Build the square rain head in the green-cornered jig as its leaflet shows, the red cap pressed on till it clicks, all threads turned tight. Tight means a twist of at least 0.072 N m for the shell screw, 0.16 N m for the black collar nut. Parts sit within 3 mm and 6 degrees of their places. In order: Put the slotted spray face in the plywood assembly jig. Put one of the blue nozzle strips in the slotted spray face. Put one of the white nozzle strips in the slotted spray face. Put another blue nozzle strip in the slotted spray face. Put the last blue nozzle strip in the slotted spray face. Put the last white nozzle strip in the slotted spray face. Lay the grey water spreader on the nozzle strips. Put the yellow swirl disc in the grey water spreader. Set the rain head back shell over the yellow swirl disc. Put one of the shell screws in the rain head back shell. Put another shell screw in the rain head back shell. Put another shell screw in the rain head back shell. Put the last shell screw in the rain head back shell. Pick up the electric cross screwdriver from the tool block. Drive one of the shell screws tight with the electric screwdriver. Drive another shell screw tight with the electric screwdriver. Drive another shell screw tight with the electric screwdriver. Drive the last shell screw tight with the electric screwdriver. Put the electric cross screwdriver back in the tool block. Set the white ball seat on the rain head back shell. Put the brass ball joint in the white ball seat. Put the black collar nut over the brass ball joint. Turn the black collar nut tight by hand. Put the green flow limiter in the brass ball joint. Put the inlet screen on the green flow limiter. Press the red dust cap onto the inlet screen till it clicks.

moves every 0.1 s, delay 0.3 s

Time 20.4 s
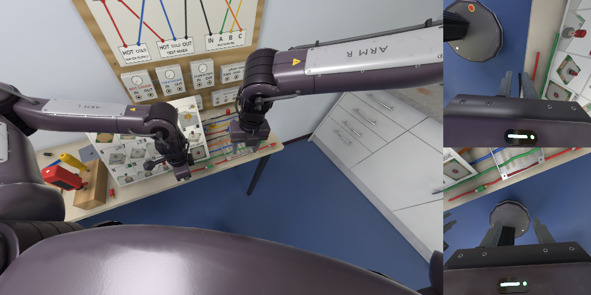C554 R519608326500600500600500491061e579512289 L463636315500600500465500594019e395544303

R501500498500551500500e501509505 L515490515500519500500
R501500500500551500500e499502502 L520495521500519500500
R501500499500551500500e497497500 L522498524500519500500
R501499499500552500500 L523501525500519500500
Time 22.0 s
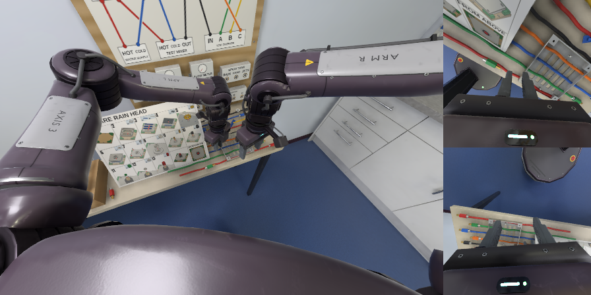C554 R523608325500600500419500441061e584517289 L496639353500600500570500571019e437540320

L503518502501518500500
L500517498501516500500
R500499498 L499514499501513499500
L499508499500507499500
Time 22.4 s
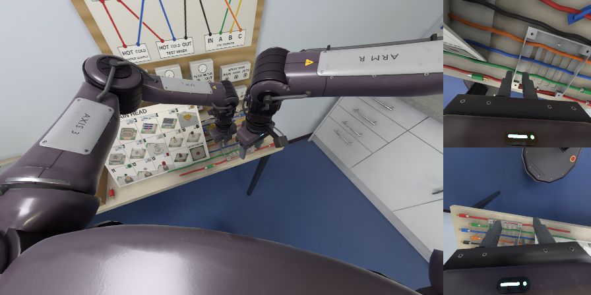C554 R523609325500600500419500441061e584517289 L500646358500600500587501549019e445543320

hold
hold
hold
hold
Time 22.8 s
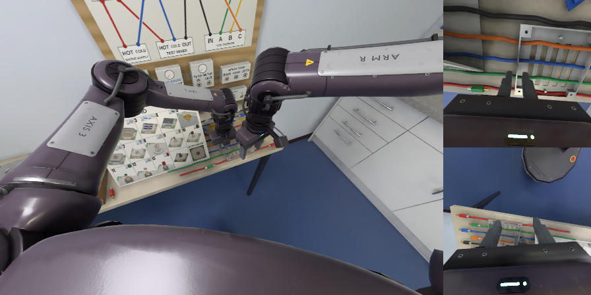C554 R523608325500600500419500441061e585517289 L500651358500600500593500538019e445545321

hold
R500499498 L500499498
L500499497
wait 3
L499507500
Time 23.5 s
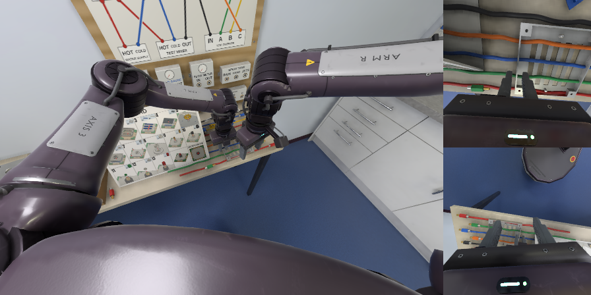C554 R523608325500600500419500441061e585517289 L500650357500600500593500538019e445545321

L499514500
L499515499501500501500e508508501
L499511499e507506501
L500505499e505504501
L500501499
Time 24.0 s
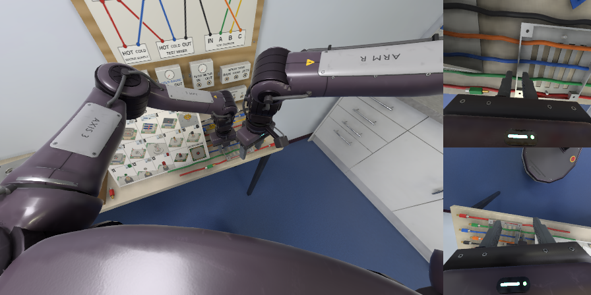C554 R524608325500600500419500441061e585517289 L500655358500600500593500538019e447547321

hold
hold
L499499499500500500481
hold
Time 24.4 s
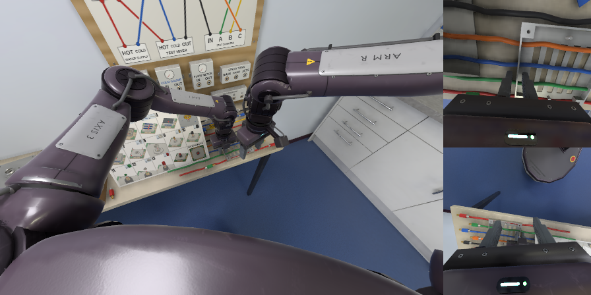C554 R524608325500600500419500441061e585517289 L500657358500600501593500538019e448548321

hold
L500499498
hold
hold
L500497498
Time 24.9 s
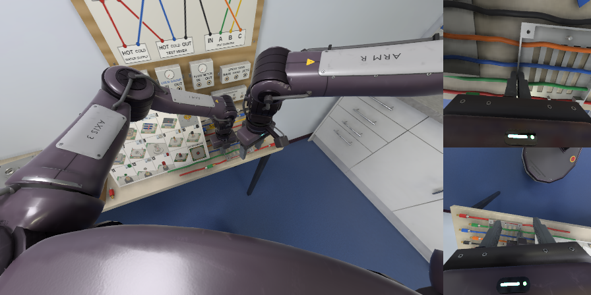C554 R524608325500600500419500441061e585517289 L500657358500600500593500538002e447548321

L498487496500505500500
L496476493500510500500
L489469484500514499500
L483467473500517499500
L479467467500518500500
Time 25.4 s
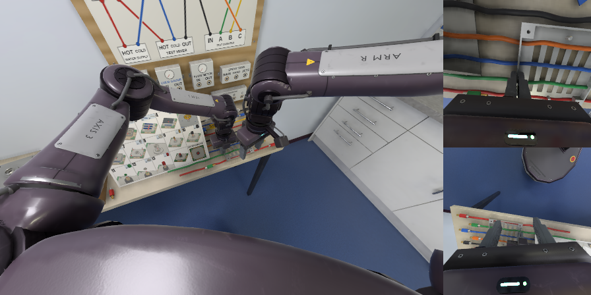C554 R523608324500600500419500441061e585517288 L499653356499600500594501533002e445544320

L477467465500518500500
L478467464500518500500e469473488
L478468464499517500500e469473485
L478471465499518500500e471478484
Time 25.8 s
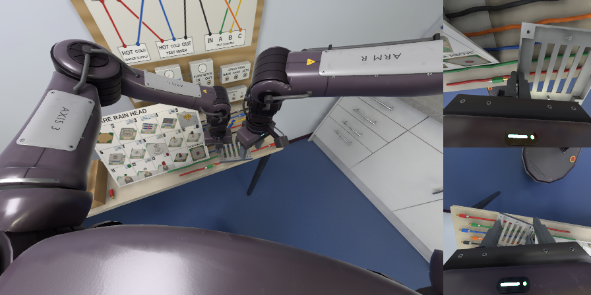C554 R524608324500600500419500441061e585517289 L492640345499600501600501508002e431532317

L480474466499518500500e472483484
L483482471500518500500e478489487
L486490477500516500500e484493490
L492496486499510499500e491497494
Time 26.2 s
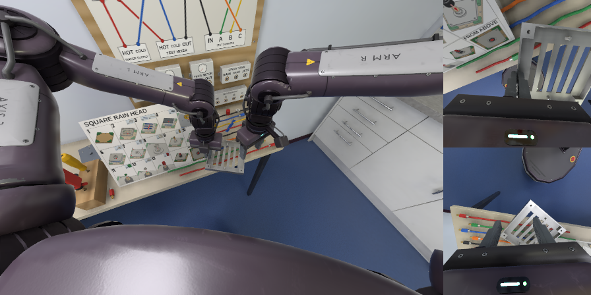C554 R524608325500600500419500441061e585517289 L482627330499600501598501480002e418521310

hold
hold
hold
hold
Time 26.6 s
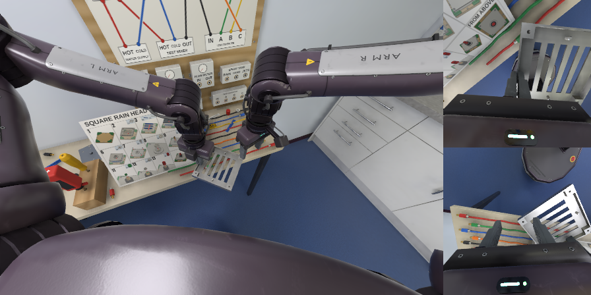C554 R524608325500600500419500441061e585517289 L478623322500600500592500462002e414519308

hold
R500499498 B500501503
B501503511
B502506523
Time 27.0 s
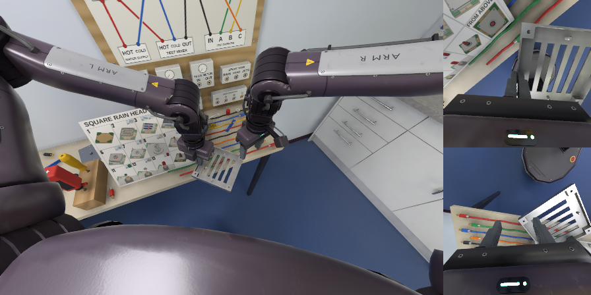C554 R524608325500600500419500441061e585517289 L478623322500600500592500462002e414519307

B502509536
R497500500500500500500 B502512547
R497499499 B503514556
B503517563
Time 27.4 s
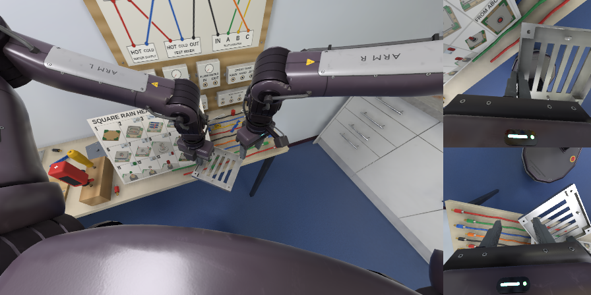C554 R523608325500600500419500441061e584517289 L477623322500600500592500462002e412519308

B503518570
B504519574
B504519576
B503520575
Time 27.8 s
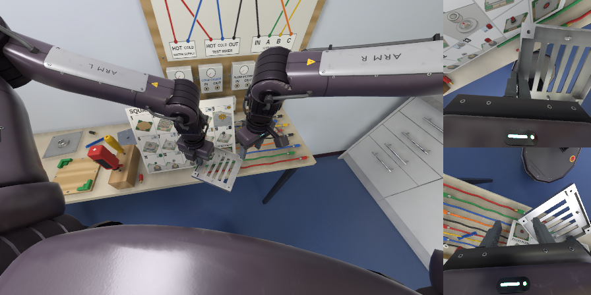C554 R523608325500600500419500441061e585517288 L477623322500600500592500462002e413519307

B503519573
B503518569
B503516563
B503514555
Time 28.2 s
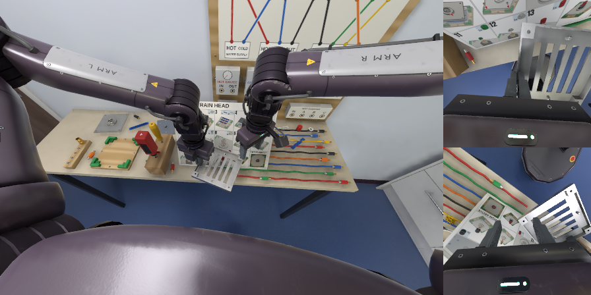C554 R524608324500600500419500441061e585517288 L478623322500600500592500462002e413519307

B503511545
B502508534
B501506522
B500503510
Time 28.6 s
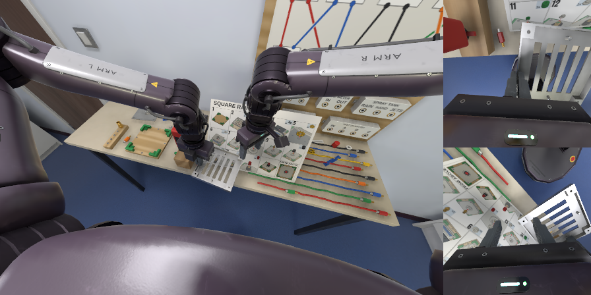C554 R524608325500600500419500441061e586517289 L478623322500600500592500462002e414519307

hold
hold
hold
hold
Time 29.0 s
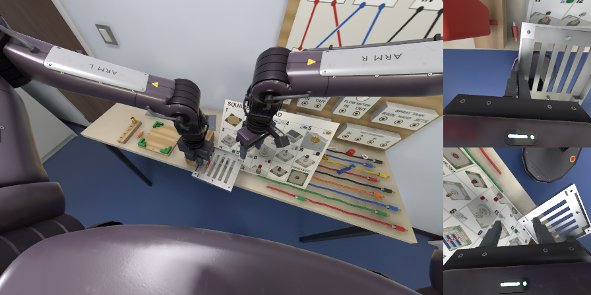C554 R524608325500600500419500441061e586517289 L478623322500600500592500462002e414519307

hold
hold
hold
hold
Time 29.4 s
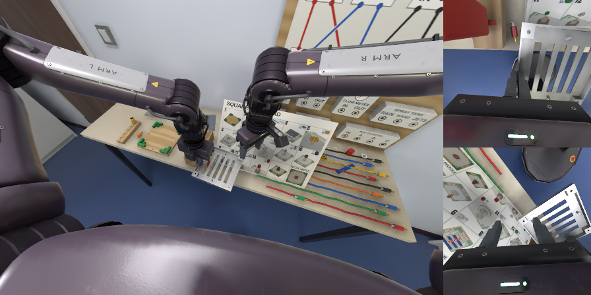C554 R524608325500600500419500441061e585517289 L478623322500600500592500462002e413519307

R504489493e502491494 L501488499
R507478487e505480485 L500476499
R511471480e509473477 L500464498
R515468474e514474472 L500456498
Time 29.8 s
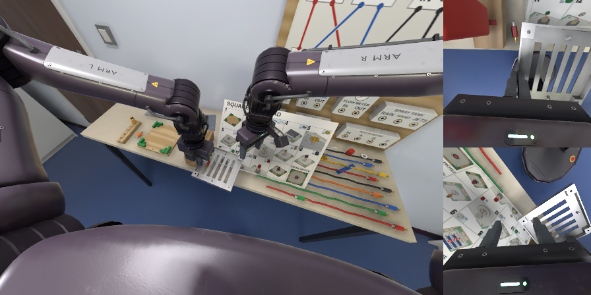C554 R524607324500600500419500441061e586515287 L478622322500600500592500462002e413519306

R518466470e518478469 L496451501500498500500
R519466468e518478464 L490451506500495500500
R519466468e518482462 L477461515500490500500e486486480
R519467468e517484460 L464474522500485500500e484490479
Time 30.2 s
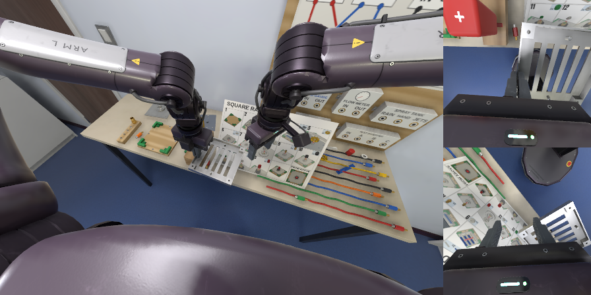C554 R530593314500600501419500441061e592504275 L476604323500600500593500463002e409511300

R518469469e515486459 L457487527500482499500e482499484
R516472470e514492463 L454495528500481499500
R514481474 L453499528500482500500
R512489479 L453500529500482500500
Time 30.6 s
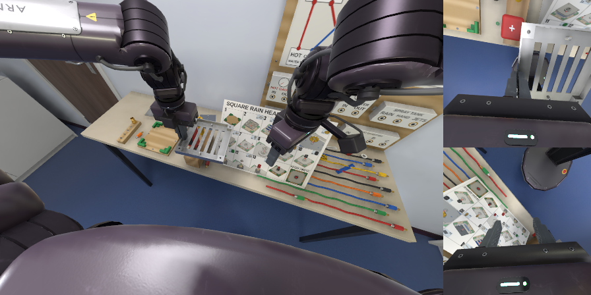C554 R538579301500600501419500441061e600497257 L463592332500600500598500483002e401508292

R508495488 L454500529500482500500
R503499495 L454500528501482501500
R501500498 L454500528501482501500e498503501
L454501528500482500500e501502503
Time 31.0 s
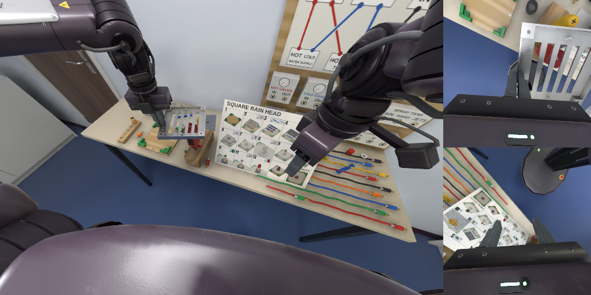C554 R543573292500600501419500441061e606497248 L442592345501600499599499510002e395512289

L457510526501482500500
L463522522501482501500
L475536515501482501500
L487547508501483500500
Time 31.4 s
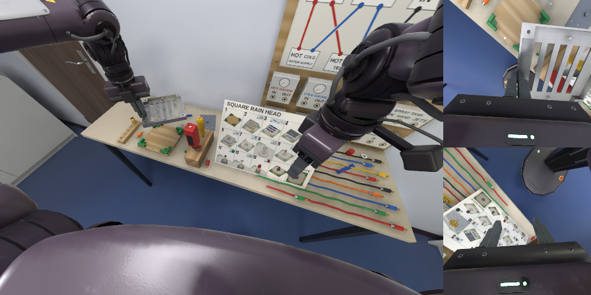C554 R544573292500600500419500441061e606497247 L422594357501600499593499537002e394515289

L496552502501483500500
L501552500501482500500e495532511
L503549499501482500500e495535510
L502546498501482499500e497532508
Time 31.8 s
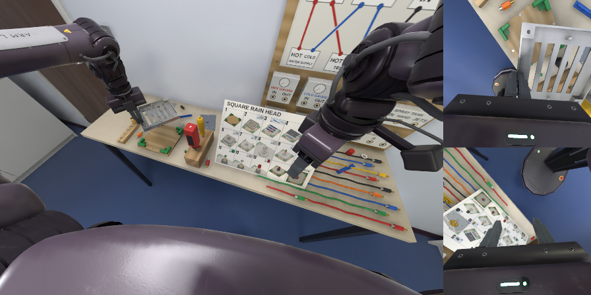C554 R544573292500600500419500441061e606497247 L415613362500600499579501561002e392524294

L501541498501482499500e500525507
L501535499501482500500e501524507
L502528499501483500500e502521506
L501525498501483500500e503516505
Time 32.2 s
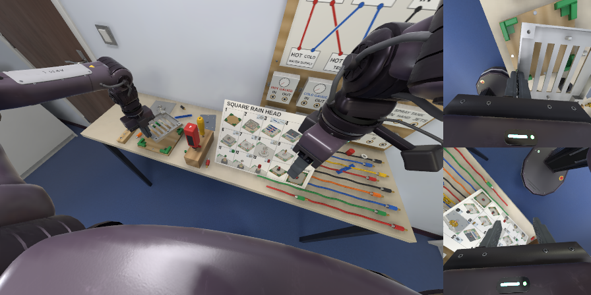C554 R544573292500600500419500441061e606497247 L415634362500600499559501581002e391537297

L502519499501486500500e502513504
L502513499501489500500e503509504
L501507499501494500500
hold
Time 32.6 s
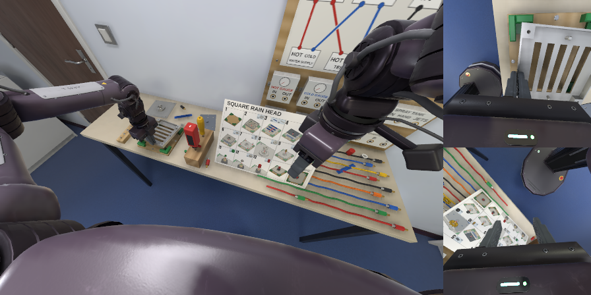C554 R544573292500600500419500441061e606497247 L415646362500600499537501593002e391545299

hold
hold
L500498498501500500500
hold
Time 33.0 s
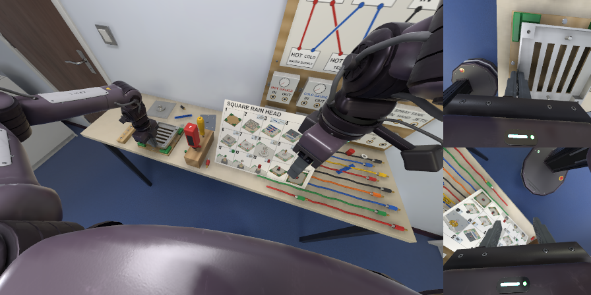C554 R544573292500600500419500441061e606497247 L415648362500600499532501595002e392546299

L501498499
R502499498
hold
hold
R501500498
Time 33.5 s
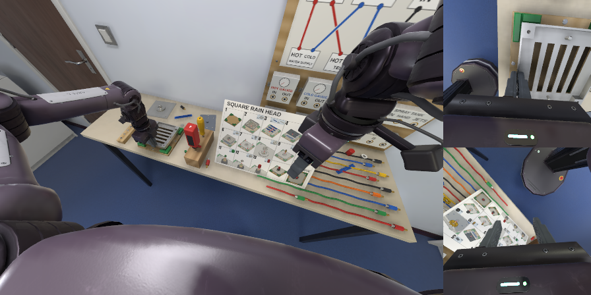C554 R544573292500600500419500441061e606497247 L415648362500600500532500595002e391546299

hold
L500499499502500500500
L500500500503500500500
L500500500503500500500
L500501499
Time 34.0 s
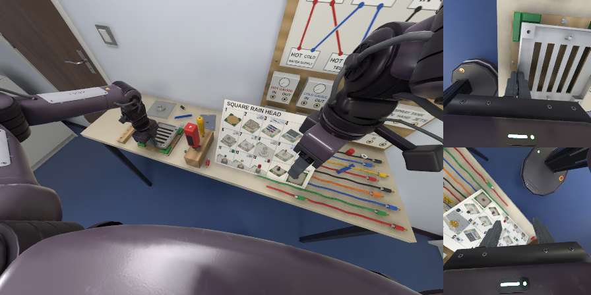C554 R544573292500600500419500441061e606497247 L415648362500600500532500595002e391546299

L500503499
L501505499
L501505499
L501504499
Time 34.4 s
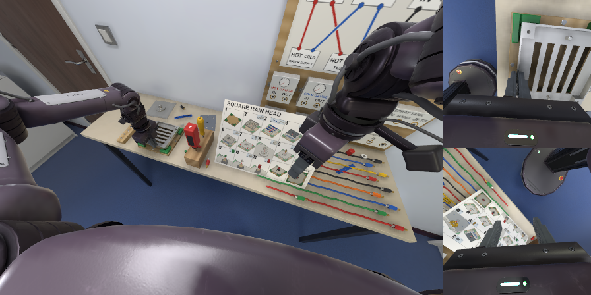C554 R544573292500600500419500441061e606498247 L415649362500600502532498595002e390546298

L501502499
hold
hold
hold
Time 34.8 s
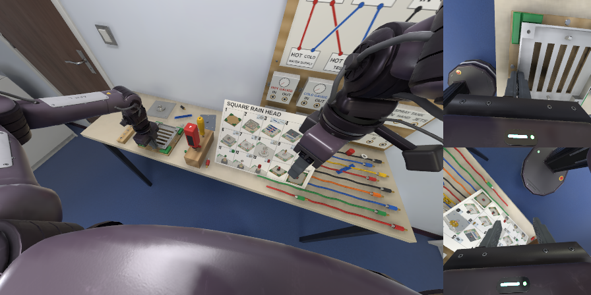C554 R544573292500600500419500441061e606498247 L415652362500600502532498595002e391547299

hold
L501499499
L502499499
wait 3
R501500499500500500460 L501499499500500500512
R501500498500500500460
R501500498500500500460
hold
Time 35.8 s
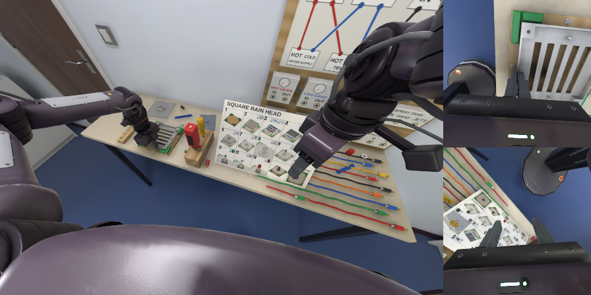C554 R544573292500600500419500441061e606497247 L415652362500600502532498595002e391547299

R501499499500500500460
hold
hold
hold
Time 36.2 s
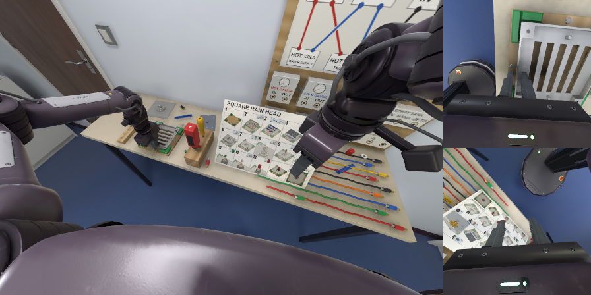C554 R544573292500600500419500441032e606497247 L415652362500600502532498595014e391548299

hold
hold
R507501501500497501500 L501493498
R518503505500491501500 L501482498
R529510509501487500500 L501473499499500500500
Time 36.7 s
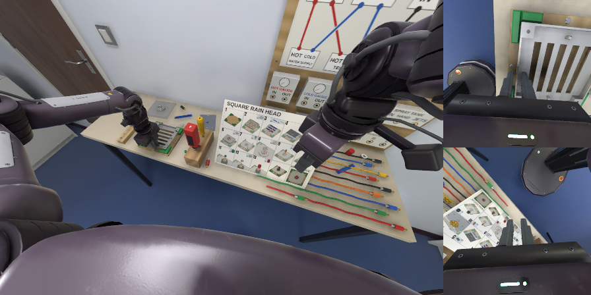C554 R544573292500600500419500441014e606497247 L415652362500600502532498595014e391548299

R537518513501487500500e512512496 L501471499
R541525515500487500500e513514497 L501477499499500500500
R542528516500486499500
R542529516501486499500
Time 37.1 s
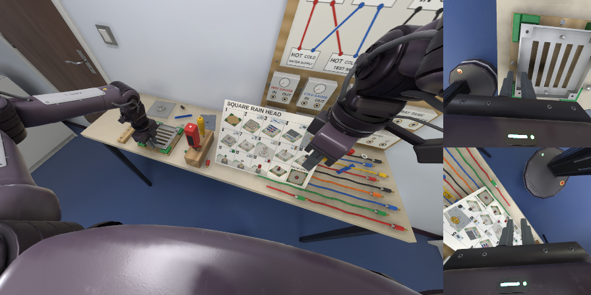C554 R553576295500600500428500430014e611502245 L415644362500600501532499595014e390544298

R543529516501486500500
R543530516500486500500
R543530515501487499500e507513503 L501498498
R543530516501487499500e505511503
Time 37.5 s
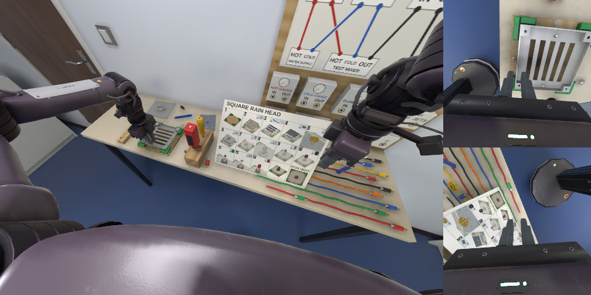C554 R571589303499600500444499417014e617510244 L415641362500600501532499595014e389543297

R543530516501486499500e506516507
R543530517501486499500e508521509
R542530517501486499500e508524510
R542530517501486500500e507525511
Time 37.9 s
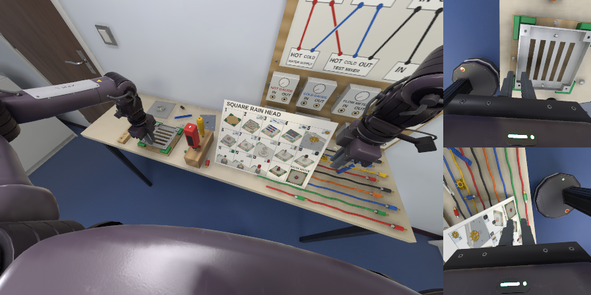C554 R589602310499600499463499407014e621517245 L415640362500600501532499595014e389543297

R543530516501487500500e504523514
R543529516501487499500e502522516
R542529517501486499500e500521518
R541530517501486500500e497519522
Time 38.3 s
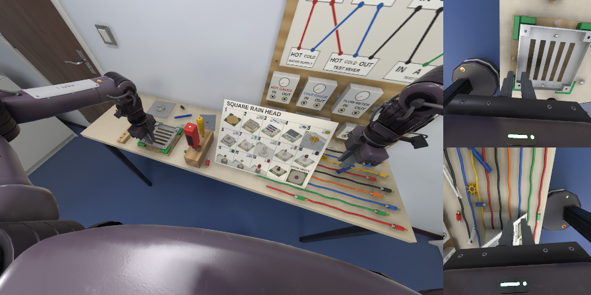C554 R608616318499600499483499401014e624528249 L415640362500600501532499595014e389543297

R541530517501486500500e495519524
R541529517501486499500e493524527
R539529517501487499500e490524529
R534528515501487500500e489524529
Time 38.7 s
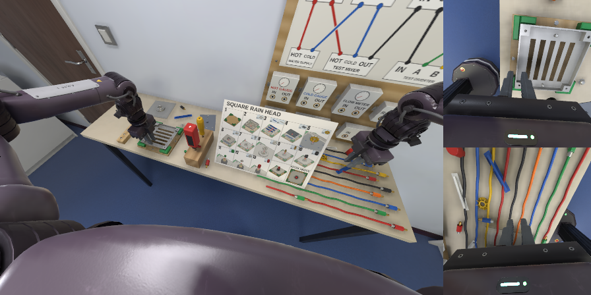C554 R626629325499600499504499400014e623536256 L415640362500600501532499595014e389543297

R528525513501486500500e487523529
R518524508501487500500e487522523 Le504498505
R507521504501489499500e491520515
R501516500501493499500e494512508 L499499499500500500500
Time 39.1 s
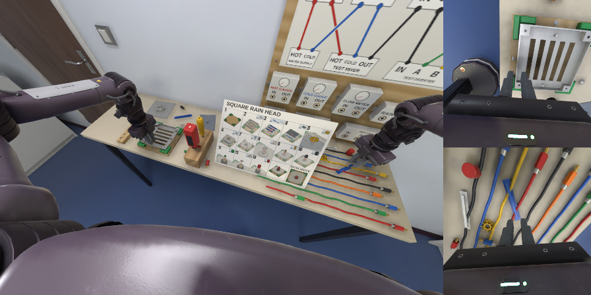C554 R643642332499600499525499403014e619547267 L415640362500600501532499595014e389544297

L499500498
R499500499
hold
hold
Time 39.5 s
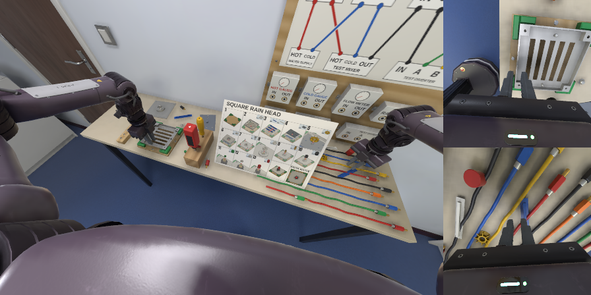C554 R646651333500600499538499407014e617551270 L414640362500600500532500595014e389542297

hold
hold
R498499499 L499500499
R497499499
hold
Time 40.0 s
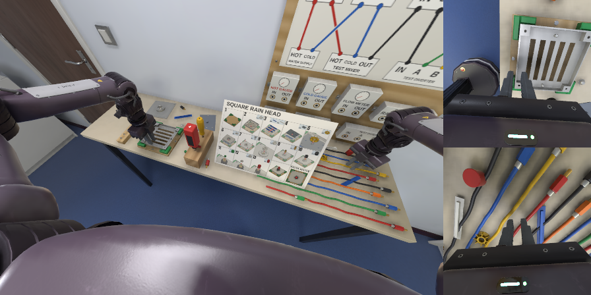C554 R646651334500600500538500407014e617551270 L415640362500600500532500595014e389542297

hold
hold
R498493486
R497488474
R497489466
